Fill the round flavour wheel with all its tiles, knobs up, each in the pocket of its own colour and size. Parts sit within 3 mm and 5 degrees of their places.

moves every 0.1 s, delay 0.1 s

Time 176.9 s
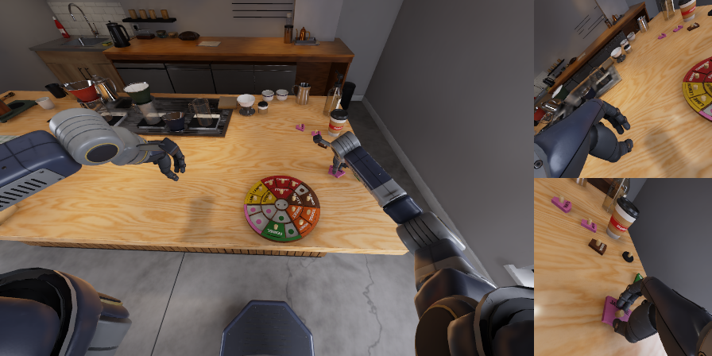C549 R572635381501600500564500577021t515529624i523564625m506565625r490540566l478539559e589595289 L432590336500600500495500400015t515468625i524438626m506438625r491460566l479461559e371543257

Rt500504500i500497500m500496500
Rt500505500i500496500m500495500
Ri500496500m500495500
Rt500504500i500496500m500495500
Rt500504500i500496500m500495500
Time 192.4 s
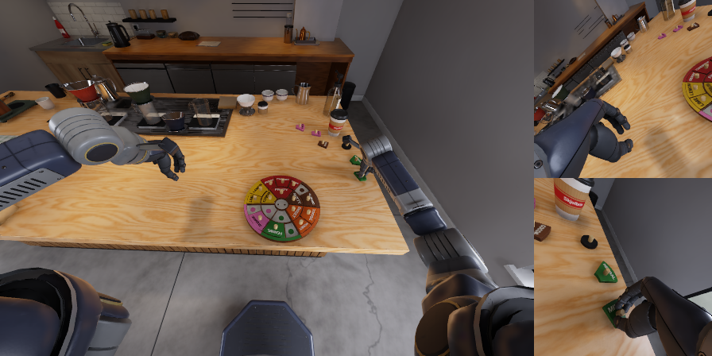C549 R597634374500600500577500564009t515535625i524557625m506559625r490540566l479539559e596597281 L432590336500600500495500400015t515468625i524438626m506438625r491460566l479461559e371543257

Rt500500499i500495500m500499500
Rt500502499i500500499
Rr500500499l500500499
R500499499m500499499
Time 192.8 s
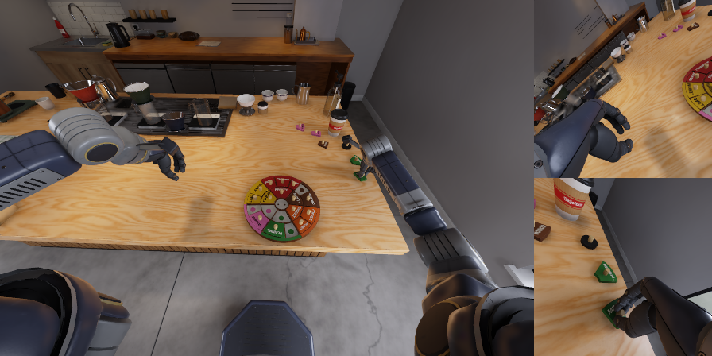C549 R597634374500600500577500564006t515535625i524554625m506558626r490540566l479539559e596597281 L432590336500600500495500400015t515468625i524438626m506438625r491460566l479461559e371543257

R500496499i500501500
R500489499
R500483498
R500480499
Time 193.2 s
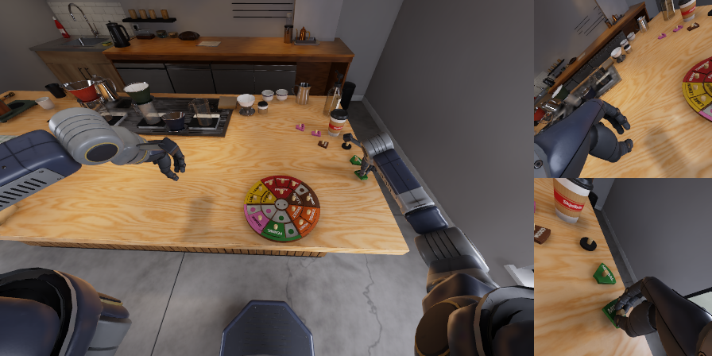C549 R597631374500600500577500564006t515536625i524556625m506559625r490540565l479539558e596597281 L432590336500600500495500400015t515468625i524438626m506439625r491460566l479461559e371543257

R500478499e504489506
R500482499e504490505
R501488499
R500493499
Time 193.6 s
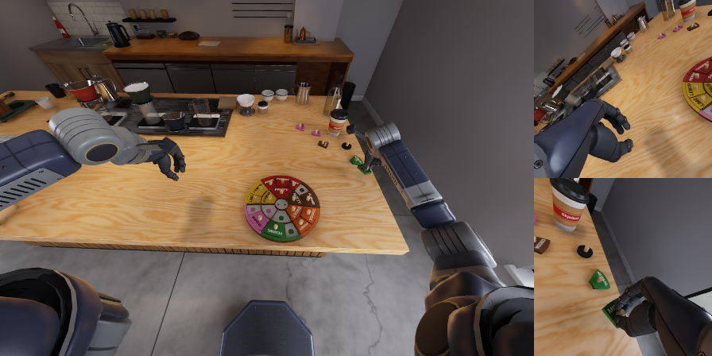C549 R597623374500600500577500564006t515536625i524556625m506559625r490540565l479539558e598593283 L432590336500600500495500400015t515468625i524438626m506438625r491460566l479461559e371543257

hold
hold
hold
R499498498500496500500
R498497496500489500500
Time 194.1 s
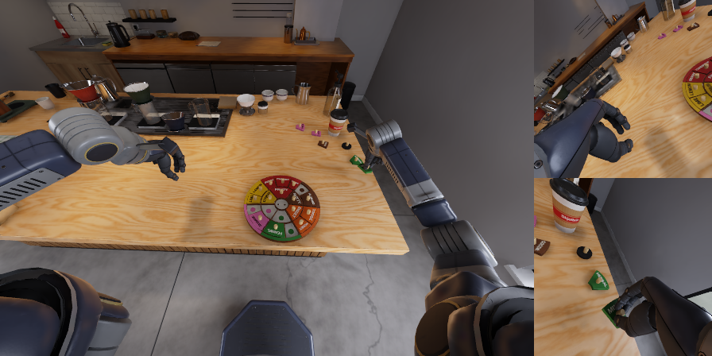C549 R597622374500600500577500564006t515536625i524556625m506559625r490540565l479539558e598592283 L432590336500600500495500400015t515468625i524438626m506438625r491460566l479461559e371543257

R495498494500480500500
R491500492500472500500
R486500488501468500500e511506478
R482499485501467501500
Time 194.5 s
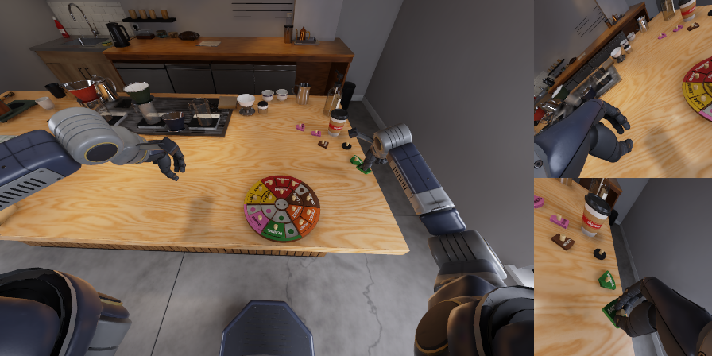C549 R595622372501600500555500584006t515536625i524556625m506559625r490540565l479539558e601595277 L432590336500600500495500400015t515468625i524438626m506439625r491460566l479461559e371543257

R477499481500467501500
R473499479500467500500
R469500476500468500500e504505484
R466500473500468500500e504503486
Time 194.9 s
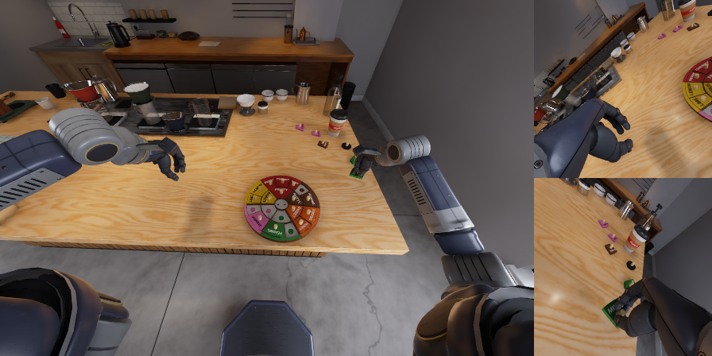C549 R585622365500600501507499600006t515536625i524556625m506559625r490540565l479539558e604598268 L432590336500600500495500400015t515468625i524438626m506438625r491460566l479461559e371543257

R463499471500467500500
R460500469499467500500
R459500467499467500500
R457500467499467501500
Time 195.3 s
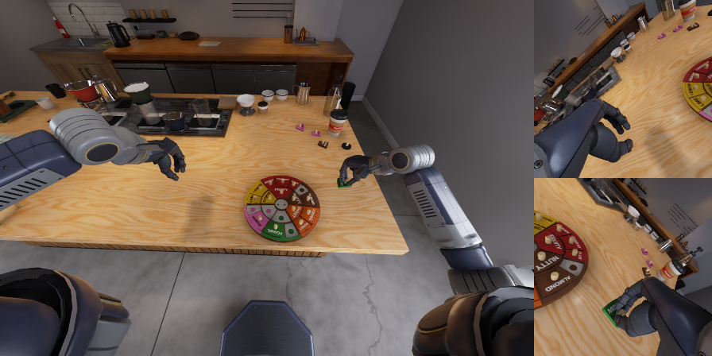C549 R568622353500600501458500591006t515536625i524556625m506559625r490540565l479539558e605600262 L432590336500600500495500400015t515468625i524438626m506439625r491460566l479461559e371543257

R457500467499468501500e499501502
R457500466500468500500e498499506
R458500467500467500500e497498510
R459500468499467500500
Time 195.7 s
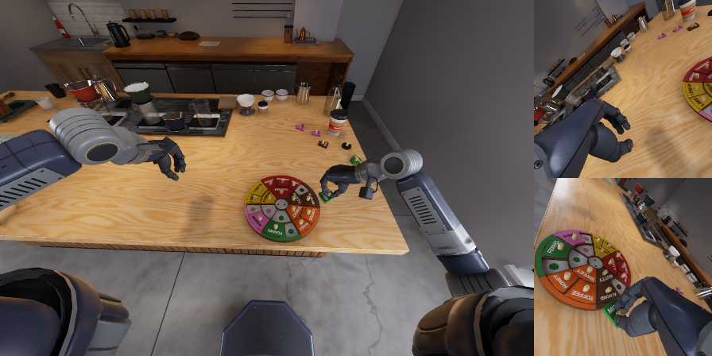C549 R549622338500600501420499560006t515536625i524556625m506559625r490540565l479539558e604601262 L432590336500600500495500400015t515468625i524438626m506439625r491460566l479461559e371543257

R462500470499468500500
R465500473499468500500
R469500476500468500500
R472500478500468500500
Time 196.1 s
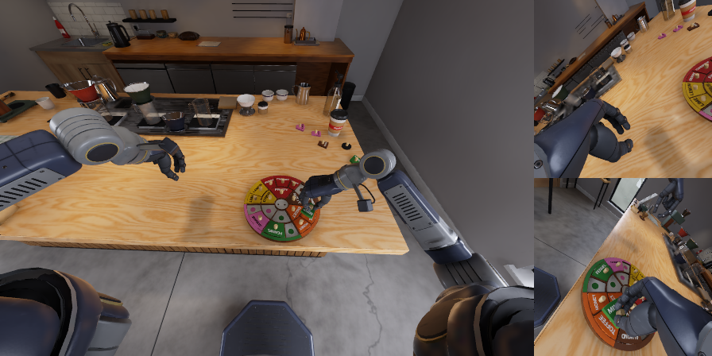C549 R532622325500600500401500513006t515536625i524556625m506559625r490540565l479539558e602600270 L432590336500600500495500400015t515468625i524438626m506439625r491460566l479461559e371543257

R477501481499467500500e489489528
R481502484499468500500e488488528
R485504487500469501500e485491526
R489505490500470501500e484492523
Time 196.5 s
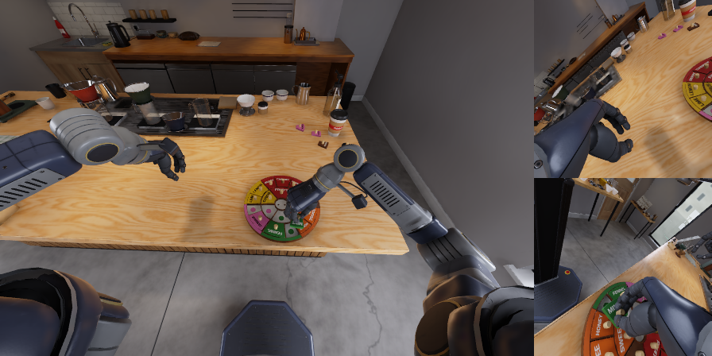C549 R521623317500600500407500463006t515536625i524556625m506559625r490540565l479539558e597596281 L432590336500600500495500400015t515468625i524438626m506439625r491460566l479461559e371543257

R494504494500478500500
R497503497500488500500
R499501498500495500500
hold
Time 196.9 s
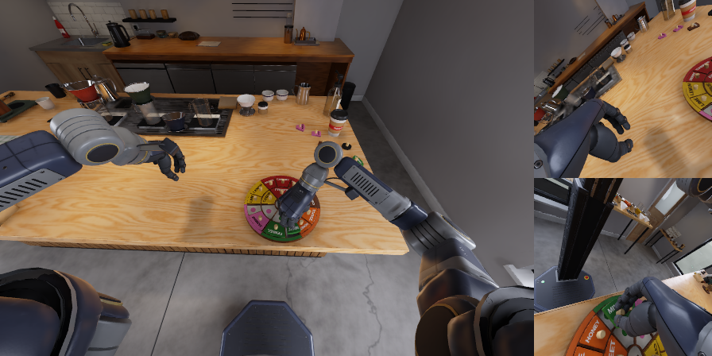C549 R517625314500600500424500435006t515536625i524556625m506559625r490540565l479539558e592594288 L432591336500600500495500400015t515468625i524438626m506439625r491460566l479461559e371543257

hold
R501500499
hold
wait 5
R502500499
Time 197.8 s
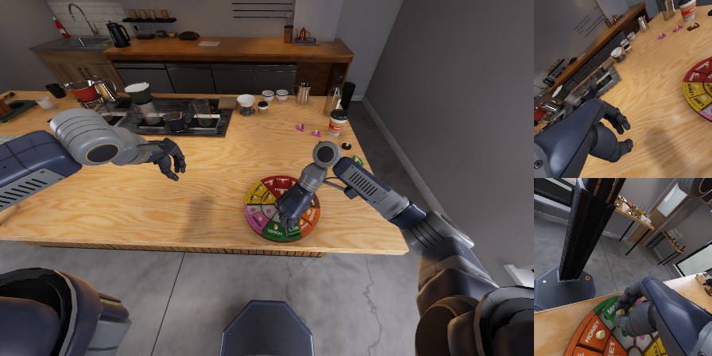C549 R517625314500600500425500434006t515536625i524556625m506558625r490540565l479539558e591594289 L432590336500600500495500400015t515468625i524438626m506438625r491460566l479461559e371543257

hold
hold
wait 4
R500501499
R499503499500502500500
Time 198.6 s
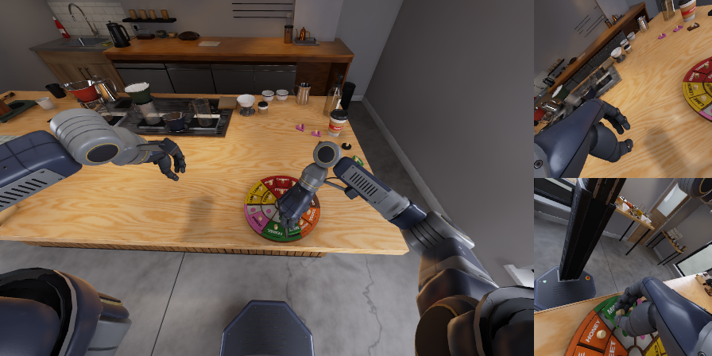C549 R517625314500600500425500434006t515536625i524556625m506558625r490540565l479539558e591594289 L432590336500600500495500400015t515468625i524438626m506439625r491460566l479461559e371543257

R499506499
R499508499501502500500
R500509500
R501509499
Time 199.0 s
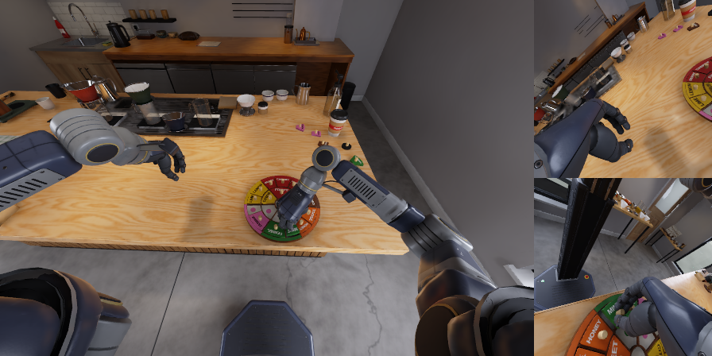C549 R517628315500600500423500436006t515536625i524556625m506558625r490540565l479539558e591595288 L432590336500600500495500400015t515468625i524438626m506438625r491460566l479461559e371543257

R501508499
R500506499
R500505499
R501504499
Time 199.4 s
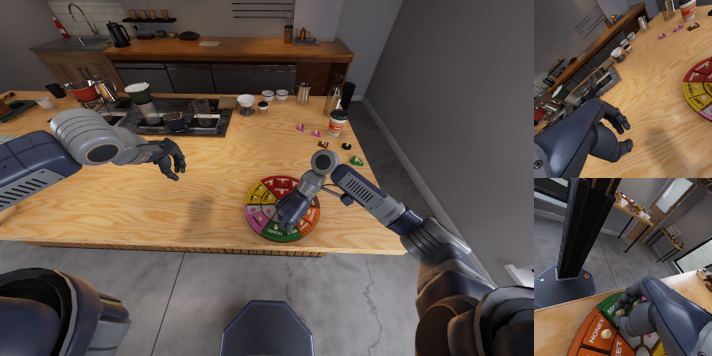C549 R517632315500600500423500436006t515536625i524556625m506558625r490540565l479539558e591597286 L432590336500600500495500400015t515468625i524438626m506439625r491460566l479461559e371543257

R501503499
R500502499
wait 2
Rt500501500
Rt500501500m500501500
Rt500498500i500502500m500502500
Rt500497500i500503500m500503500
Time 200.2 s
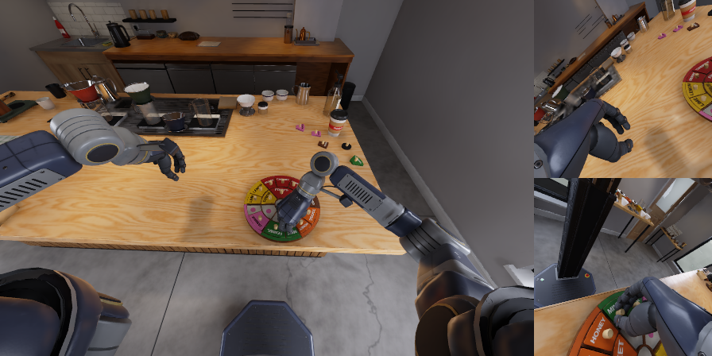C549 R517633315500600500423500436007t515536625i524556625m506559625r490540565l479539558e591598286 L432591336500600500495500400015t515468625i524438626m506438625r491460566l479461559e371543257

Rt500496500i500504500m500504500
R501500499m500501500
Rt500497500
R501500499
Rt500499500i500501500
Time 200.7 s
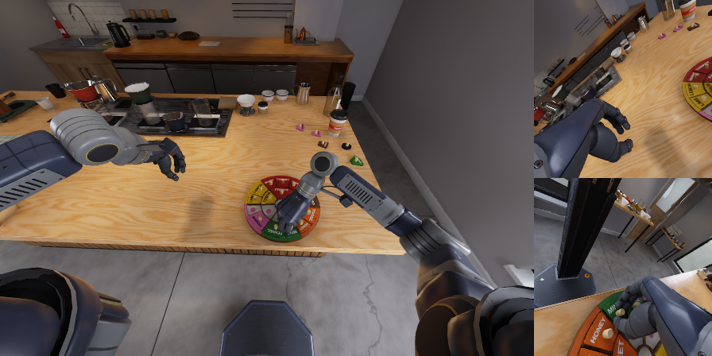C549 R517633315500600500423500436014t515532625i524560625m506561625r490540565l479539558e591598286 L432591336500600500495500400015t515468625i524438626m506439625r491460566l479461559e371543257

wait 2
R501493499
R501484499
R500472499i500501500r500500501l500500501e503487510
R500463498t500501500e503482512
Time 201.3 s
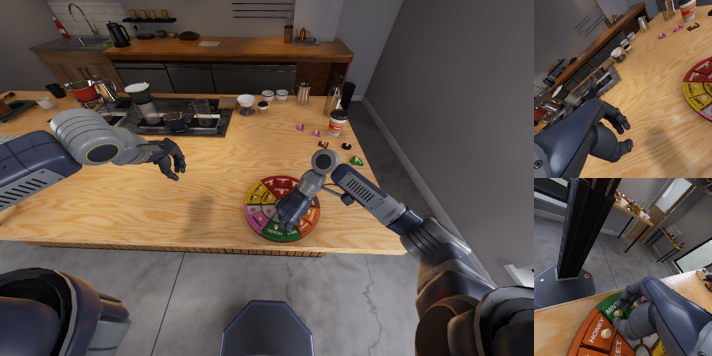C549 R517630315500600500423500436015t515531625i524561625m506561625r490540565l479539558e591597287 L432590336500600500495500400015t515468625i524438626m506439625r491460566l479461559e371543257

R502460499500505500500m500501500e504483509
R503460500499511500500e507485505
R507460501499519500500e512488498
R511460502500527500500e517488492
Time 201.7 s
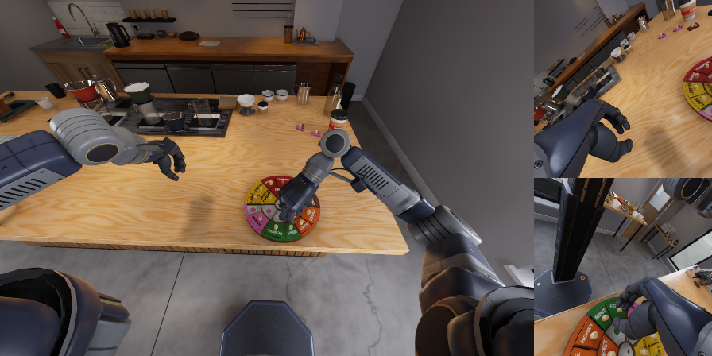C549 R517613315500600500418500443015t515532625i524561625m506562625r490540566l479539559e593589290 L432590336500600500495500400015t515468625i524438626m506438625r491460566l479461559e371543257

R516460504500530500500e522487488
R520462505500530501500
R524472506500531500500
R527483508500531500500
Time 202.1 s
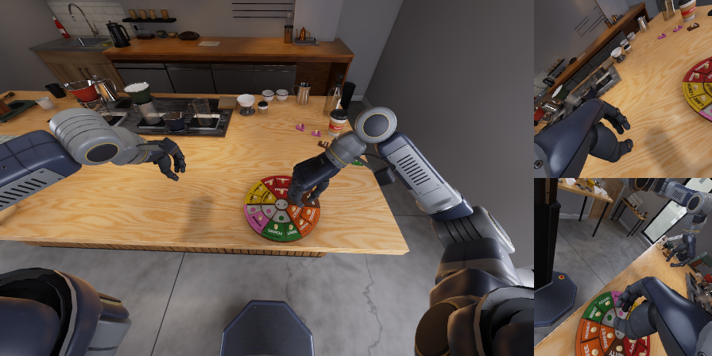C549 R524595317500600500402500483015t515532625i524561625m506562625r490540566l479539559e602583286 L432590336500600500494500400015t515468625i524438626m506438625r491460566l479461559e371543257

R531492509500530500500
R533498510500530500500e518501471
R534500510500530500500e516501471
R535500510500530500500e513503472
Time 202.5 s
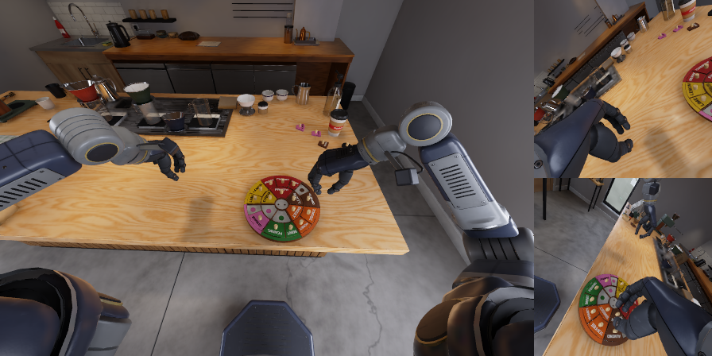C549 R537590321500600500405500530015t515532625i524561625m506562625r490540566l479539559e610583274 L432590336500600500495500400015t515468625i524438626m506438625r491460566l479461559e371543257

R534500510500530500500e510501475
R533500509500530499500
R531500508500530499500
R528499508500531500500
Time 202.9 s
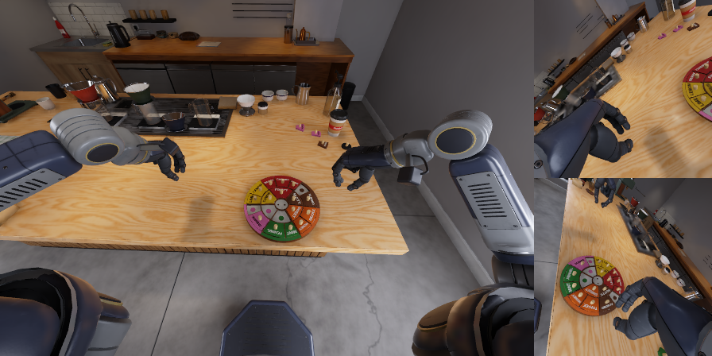C549 R552591326500600500429500570015t515532625i524561625m506562625r490540566l479539559e615584263 L432590336500600500495500400015t515468625i524438626m506439625r491460566l479461559e371543257

R524499507500531500500
R520500506500530499500e505493495
R516500505500530499500e505491499
R512499503500529500500e503491504
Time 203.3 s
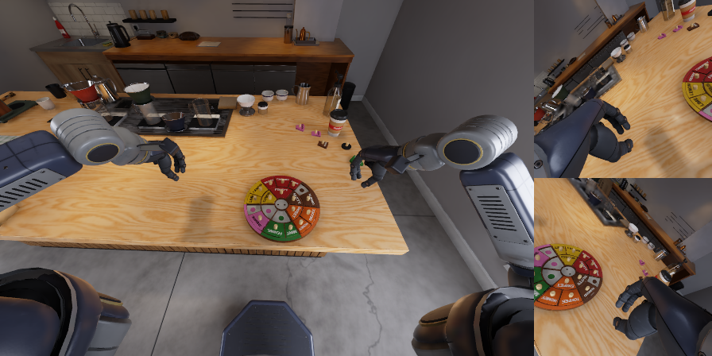C549 R563591330500600500469500595015t515532625i524561625m506562625r490540566l479539559e617582258 L432590336500600500495500400015t515468625i524438626m506439625r491460566l479461559e371543257

R507499501501521500500
R503499500501512500500
R501499499500506500500
hold
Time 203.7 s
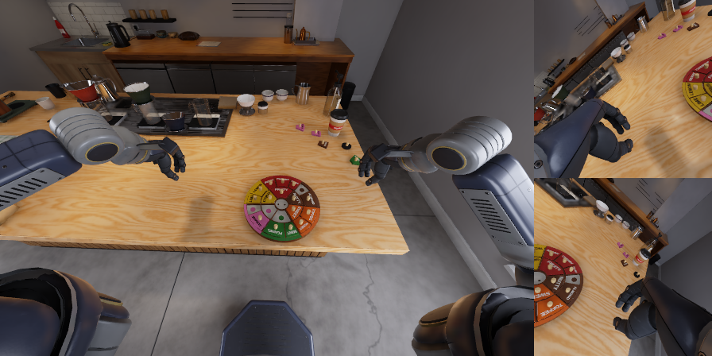C549 R567590331500600501501499600015t515532625i524561625m506562625r490540566l479539559e617580259 L432590336500600500495500400015t515468625i524438626m506439625r491460566l479461559e371543257

R500500499
hold
B501500499
B506499494
B515496483
